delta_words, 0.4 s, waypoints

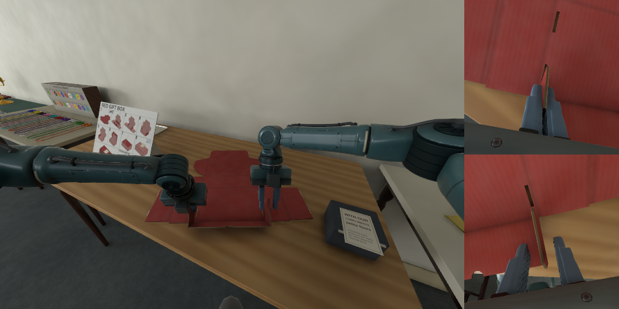R 111 385 325, 0 94 -34, 100 1 2, 30. L -125 402 328, 0 94 33, 100 0 2, 2. Base. Camera 1242, 0 53 85, 100 0 0

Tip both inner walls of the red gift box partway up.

R right 47 up 40 away 43 tipaway 13 cw 1 tipleft 2 open 15 L down 8 away 17 tipnear 19 tipright 1 close 2 B500500500
